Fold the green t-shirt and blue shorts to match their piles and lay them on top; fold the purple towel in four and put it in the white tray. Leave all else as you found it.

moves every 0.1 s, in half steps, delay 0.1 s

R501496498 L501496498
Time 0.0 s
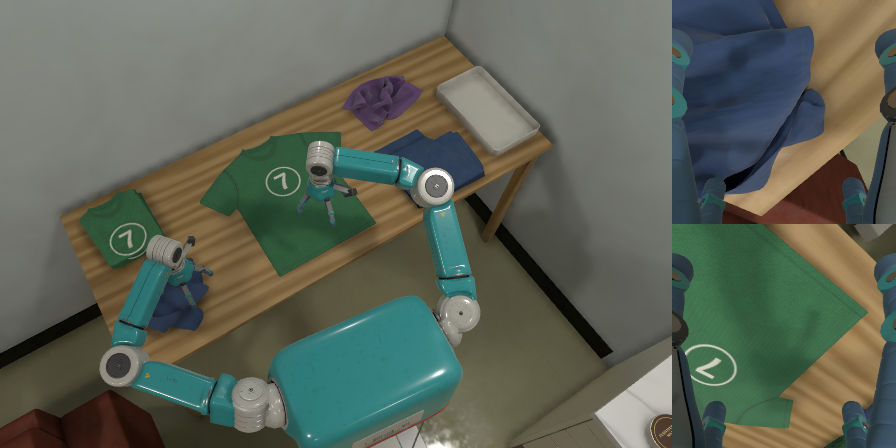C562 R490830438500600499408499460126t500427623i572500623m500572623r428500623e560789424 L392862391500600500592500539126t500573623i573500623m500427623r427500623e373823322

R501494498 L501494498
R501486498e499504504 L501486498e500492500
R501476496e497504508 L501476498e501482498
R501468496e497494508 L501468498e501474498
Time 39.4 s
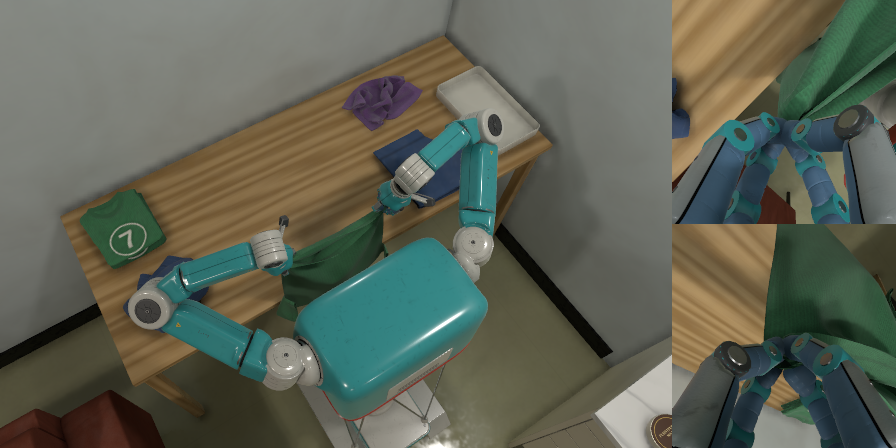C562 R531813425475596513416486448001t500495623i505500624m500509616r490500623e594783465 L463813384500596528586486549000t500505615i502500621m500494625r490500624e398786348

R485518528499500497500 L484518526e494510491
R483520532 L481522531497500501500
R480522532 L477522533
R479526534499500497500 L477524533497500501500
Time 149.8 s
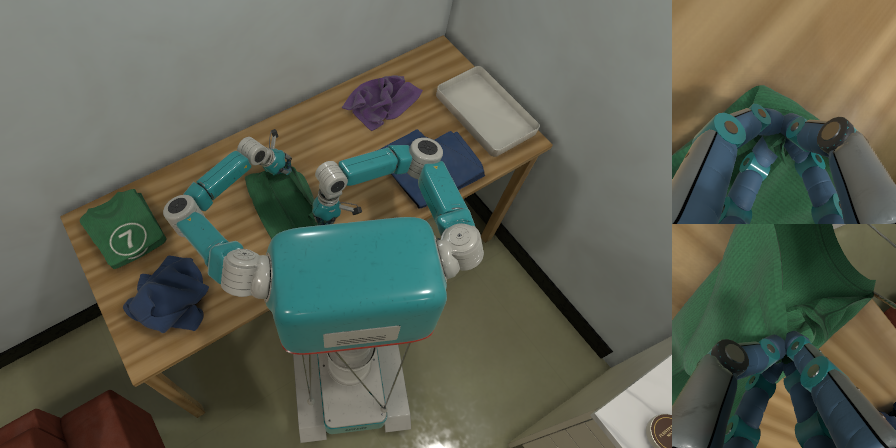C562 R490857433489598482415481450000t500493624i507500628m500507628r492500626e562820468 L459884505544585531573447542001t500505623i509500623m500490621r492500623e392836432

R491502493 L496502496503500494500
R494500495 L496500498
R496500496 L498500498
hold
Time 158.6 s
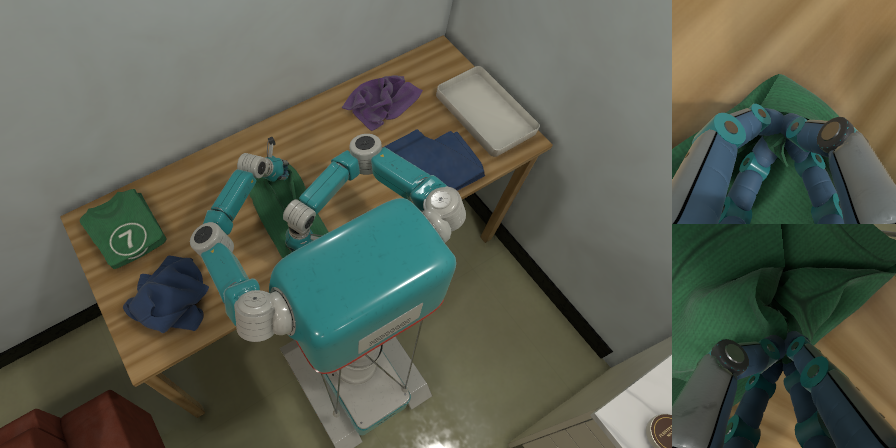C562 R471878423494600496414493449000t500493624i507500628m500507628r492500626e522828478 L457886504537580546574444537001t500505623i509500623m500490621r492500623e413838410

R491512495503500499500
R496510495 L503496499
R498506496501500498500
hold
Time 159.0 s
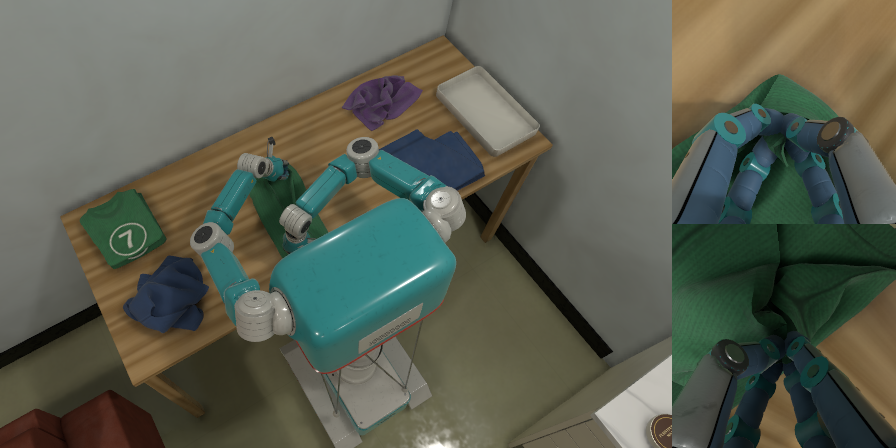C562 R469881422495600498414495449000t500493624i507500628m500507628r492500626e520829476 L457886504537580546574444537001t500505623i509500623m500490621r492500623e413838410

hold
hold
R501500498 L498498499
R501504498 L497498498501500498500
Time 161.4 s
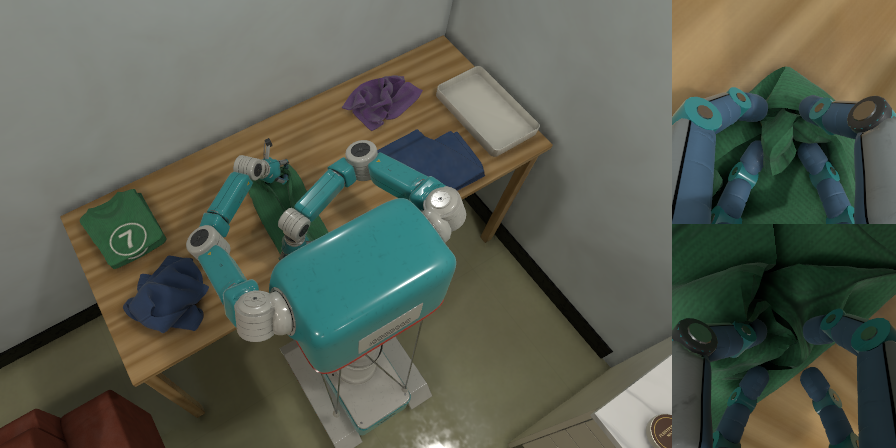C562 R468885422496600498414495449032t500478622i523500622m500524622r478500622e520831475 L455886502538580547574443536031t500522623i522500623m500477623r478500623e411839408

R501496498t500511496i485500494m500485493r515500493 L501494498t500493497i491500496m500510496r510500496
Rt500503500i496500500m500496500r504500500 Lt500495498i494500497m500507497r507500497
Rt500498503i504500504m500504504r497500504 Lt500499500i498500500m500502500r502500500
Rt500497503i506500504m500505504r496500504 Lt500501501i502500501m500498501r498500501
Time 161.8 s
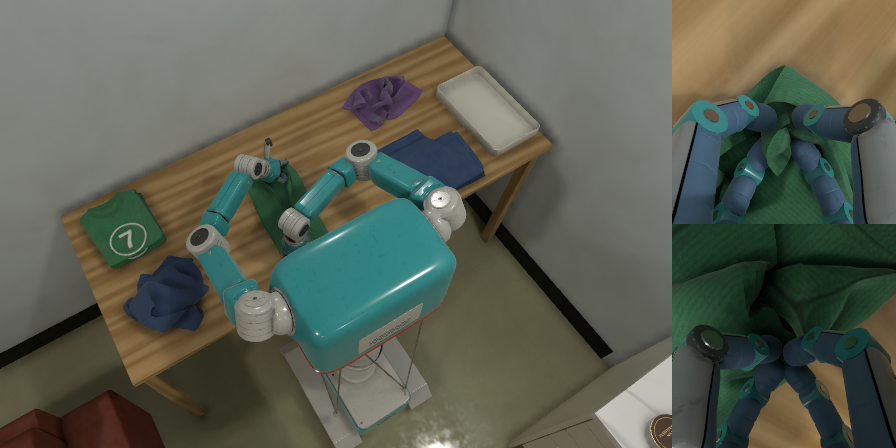C562 R468885422496600498414495449008t500488619i509500617m500510617r492500617e520831475 L455885502538580546574444536017t500516621i515500620m500485620r485500620e411838409

Ri505500503m500505503r496500503 Li503500502r497500502
Ri504500502r496500502 Lt500501501m500498501
Rt500499501i503500502m500503502r497500502 Lm500498501
Rt500499501i503500502m500503502r497500502
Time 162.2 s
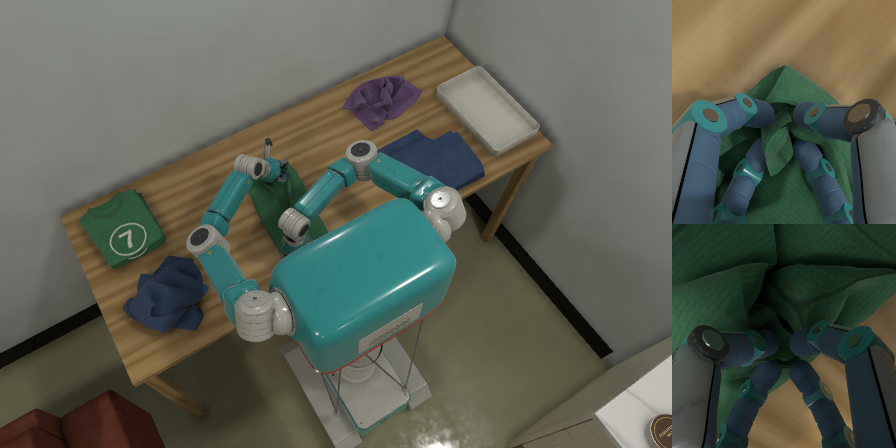C562 R468885422496600498414495449015t500486621i515500621m500514620r487500620e520831475 L454885502538580546574444536021t500518622i518500622m500483622r483500622e411838409

Rt500499501
hold
Lr499500500
R499492497t500498501i502500501m500502501r498500501 L497494498499498502500t500501501i502500501m500498501r498500501
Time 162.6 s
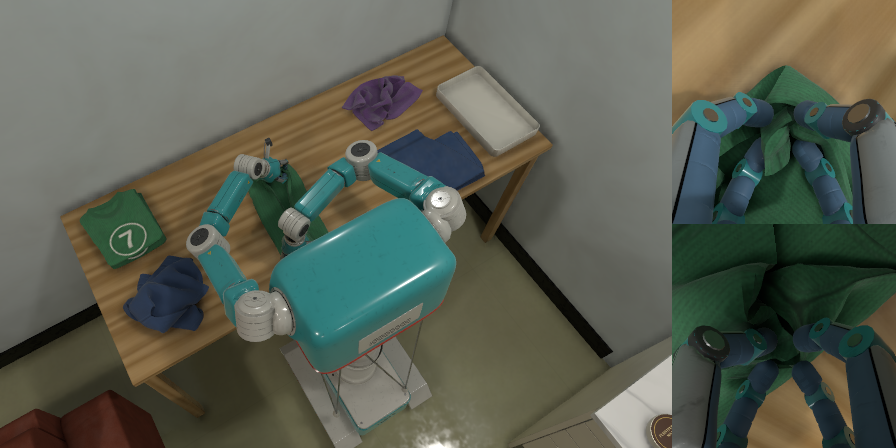C562 R468885422496600498414495449019t500485622i517500622m500517622r485500622e520831475 L454885502538580546574444536023t500518622i518500622m500482622r483500622e411838409

R498486496t500493501i506500501m500506501r493500501 L494490494t500505501i506500501m500494501r494500501
R496476495t500488501i510500501m500510501r488500501 L489486491497500505500t500509501i509500501m500491501r491500501
R493466496t500489500i510500500m500510500r488500500 L483482485494500506500t500509500i509500500m500491500r491500500
R493462496m500507500 L478478482493500508500i506500500m500494500
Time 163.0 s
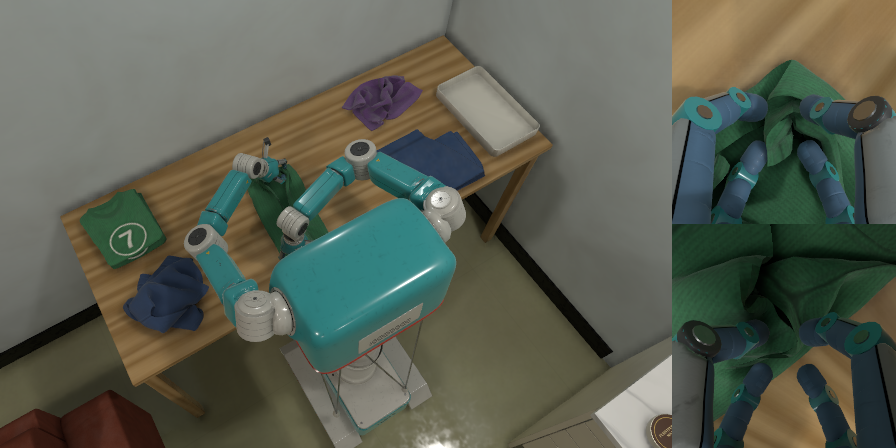C562 R467881421496600498414495449034t500476623i524500623m500523623r478500623e519830474 L452883501535582545576447538035t500524624i524500623m500476623r476500623e409837408

R495462497 L475476480492500509500
R497466501 L473474479490500508500
R501474505499500502500 L472476476490500508500
R502478513 L472476476493500508500
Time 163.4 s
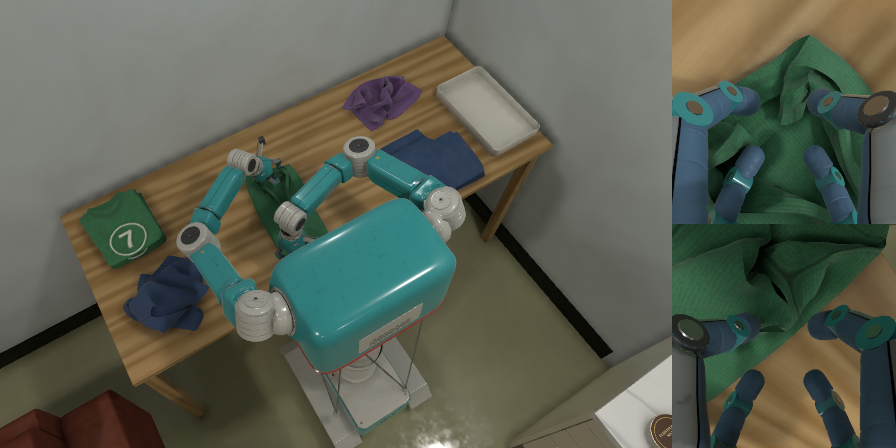C562 R466874421496600497414495449043t500472623i529500623m500528623r472500623e517826474 L446879497530587540578454541043t500528623i529500623m500472623r472500623e405832407

R505480519 L472476476493500508500
R505482526499500502500 L472478476491500507500
R508482533 L474480477491500507500
R511484539499500502500 L474480477493500508500
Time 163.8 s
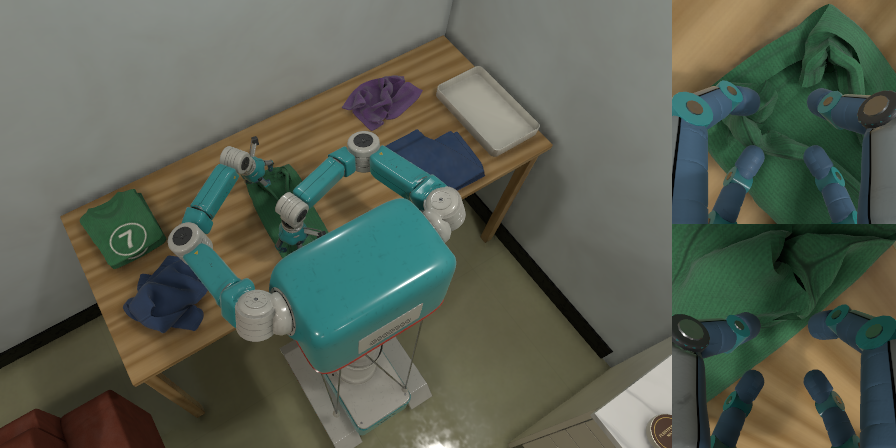C562 R467871426494600497414493449044t500472623i529500623m500528623r471500623e520824477 L440875492525590535581461544043t500528623i529500623m500472623r472500623e401828405

R513486545 L476480478492500509500
R515488553 L476482478490498508500
R518488560499500502500 L480484479491500507500
R521490566 L480484479493500508500
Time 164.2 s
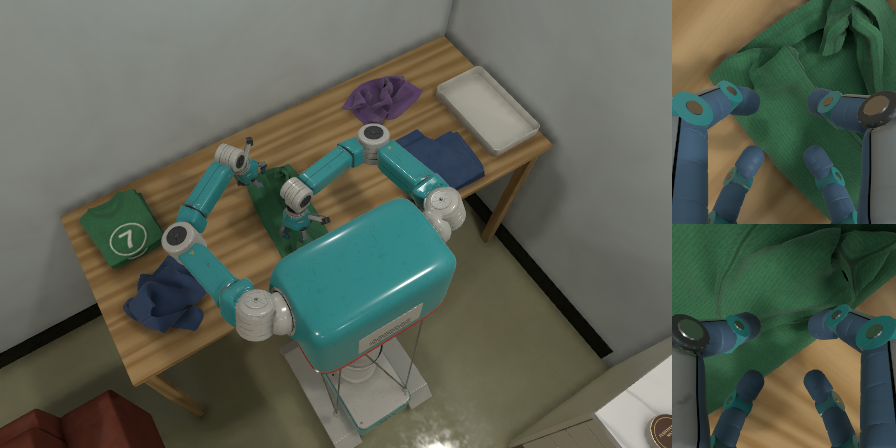C562 R470868437493600496414492449044t500472623i529500623m500528623r471500623e527823483 L434872487520594529583468546043t500528623i529500623m500472623r472500623e398824404

R523492572 L481484482493500508500
R525492575499500502500 L482488483491500507500
R525494575 L485492482492500505500
R525496568 L488492486494500506500
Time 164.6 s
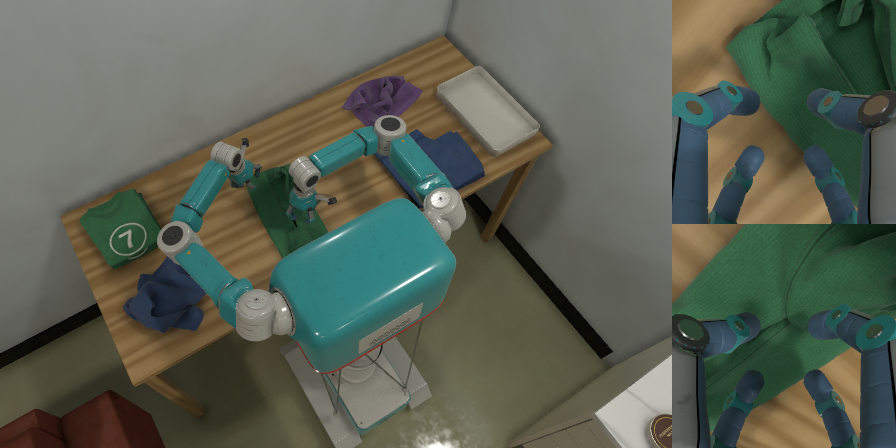C562 R475867453492600495415491449044t500471623i529500623m500528623r471500623e539822490 L430870483515596524584475548043t500528623i529500623m500472623r472500623e396821402

R521496559 L491494488494500506500
R518496548 L493496491
R515498534 L495496492498498503500
R508498518
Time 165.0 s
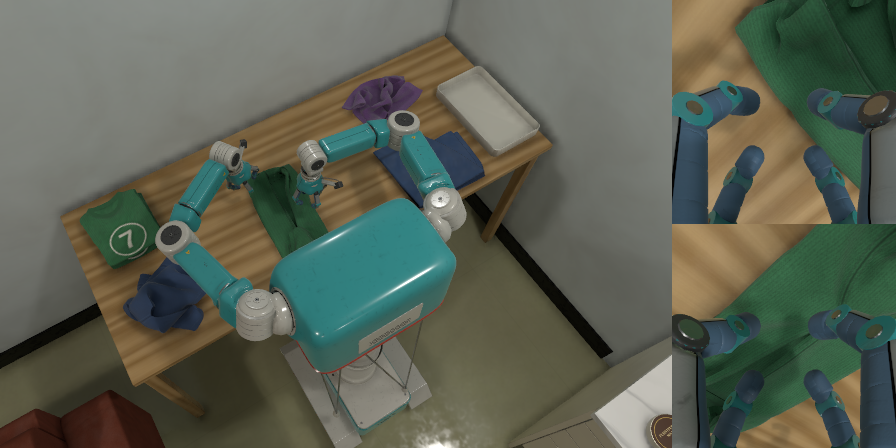C562 R479867465492600495415490449044t500471623i529500623m500528623r471500623e549821494 L428869481512597521585479549043t500528623i529500623m500472623r472500623e395820402

hold
hold
R501496498
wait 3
R501496498
hold
hold
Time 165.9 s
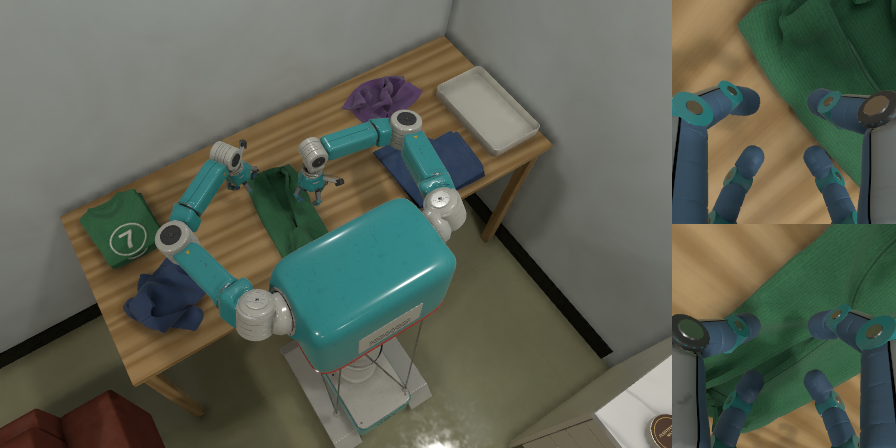C562 R480866467492600495415491449044t500471623i529500623m500528623r471500623e551821494 L428869481511597521585480549043t500528623i529500623m500472623r472500623e395820402

hold
R497500505 L502498501
R495502513502496501500 L501500503498498499500
R488504523502494501500 L500502507497494501500
R485506533502492501500 L501504510496490502500
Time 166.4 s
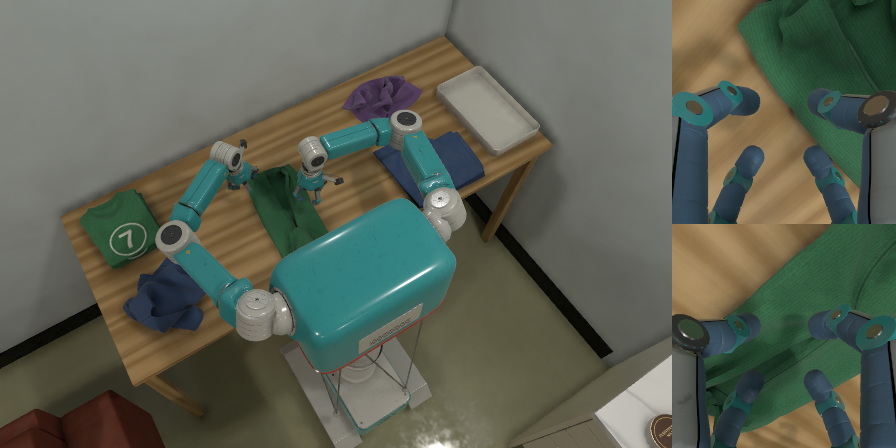C562 R479867468492600495415491448044t500471623i529500623m500528623r471500623e551821494 L428869481511597520584480550043t500528623i529500623m500472623r472500623e396820402

R481508544503490499500 L502504513496488502500
R478510549503488499500 L501506514496488502500
R476510553504486500500 L501506517496488502500
R476510553504486500500 L501506517496486502500
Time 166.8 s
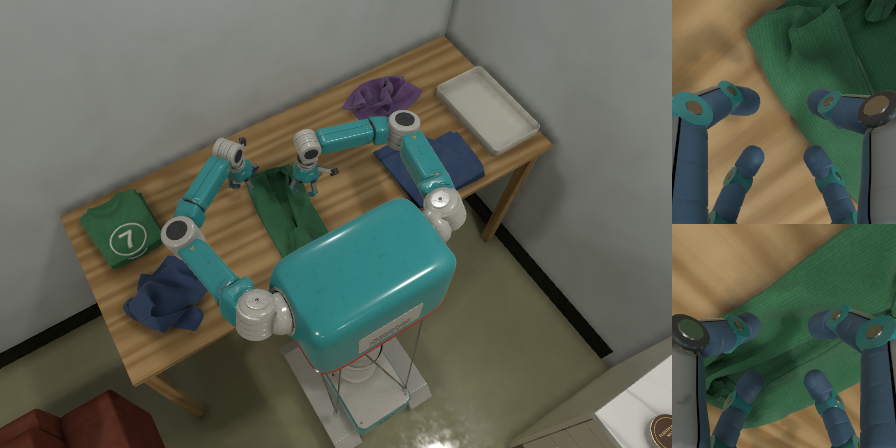C562 R475869477492600496419491442044t500471623i529500623m500528623r471500623e549821494 L428871484508598518580483557043t500528623i529500623m500472623r472500623e399820406

R476510553504486500500 L501506517496486502500
R477510551504488500500 L501508514496486502500
R477510551504488500500 L502508515497488501500
R476510553504486500500 L501506517497488501500
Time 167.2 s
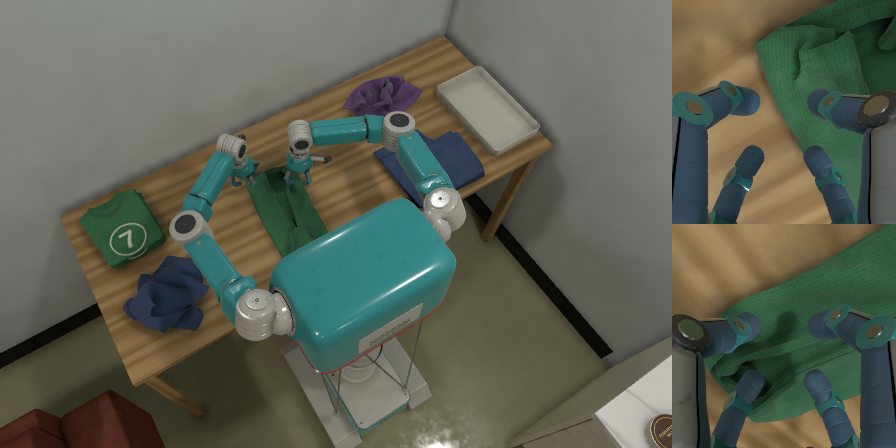C562 R469872489492600498426493434044t500471623i529500623m500528623r471500623e545821492 L427873488505599516574486566043t500528623i529500623m500472623r472500623e404820410

R477510551504486500500 L500506519496486502500
R477510551504488500500 L501506517496486502500
R480508546504490500500 L502506513498488503500
R483506536503490499500 L501504510498490503500
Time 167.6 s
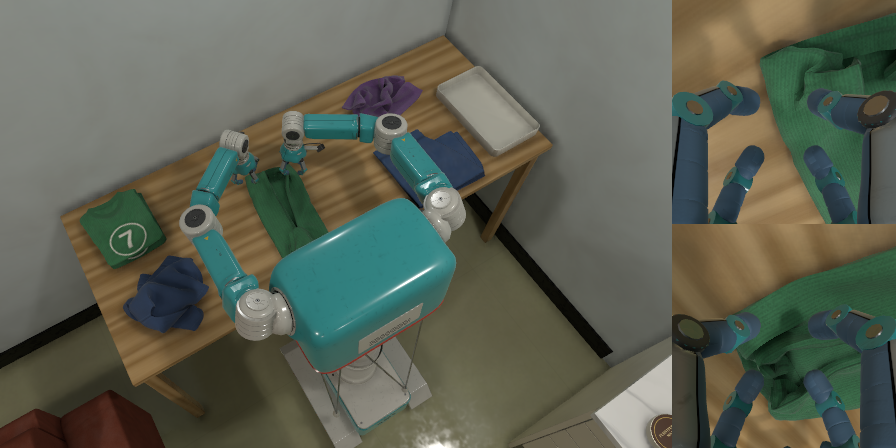C562 R464875501493600500433495426044t500471623i529500623m500528623r471500623e539820490 L428875492502599513567489573043t500528623i529500623m500472623r472500623e410820414

R489504526502492501500 L502502508499494502500
R493502519502496501500 L501500505500496500500
L501498503500498500500
hold
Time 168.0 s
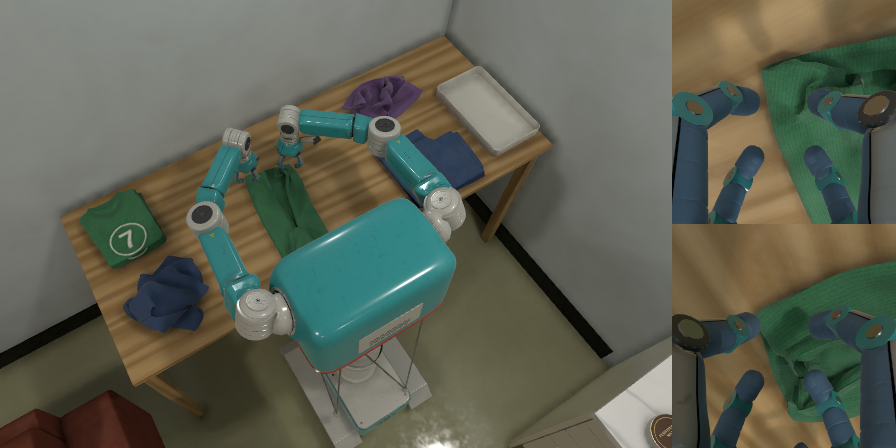C562 R461876508492600501437496423044t500471623i529500623m500528623r471500623e535820488 L428877494500599512564491577043t500528623i529500623m500472623r472500623e414820416

hold
hold
R500502500 L501500498
R498506499 L500506500
